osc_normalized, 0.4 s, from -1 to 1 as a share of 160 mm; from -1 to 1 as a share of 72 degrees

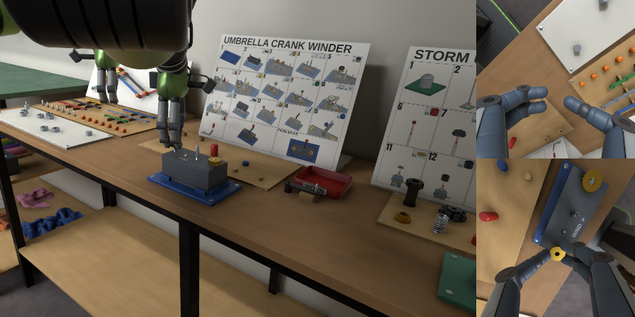R 408 52 86, -1 -1 -100, -88 -48 1, 12, tips 0 -15 145, 12 15 146, -12 14 146. L 460 327 109, -1 0 -100, 70 72 -1, 22, tips 0 20 130, 12 -19 131, -12 -19 130. Base. Camera -50 -405 302, 78 51 -37, 56 -83 5

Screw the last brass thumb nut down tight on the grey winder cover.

[0.003, 0.002, -0.011, 0.000, 0.000, 0.000, 0.99, 0.000, 0.000, 0.000, 0.000, 0.000, 0.000, 0.000, 0.000, 0.000, 0.000, 0.000, 0.000, 0.000, 0.000, 0.000, 0.66, 0.000, 0.000, 0.000, 0.000, 0.000, 0.000, 0.000, 0.000, 0.000, 0.000, 0.000, 0.000]
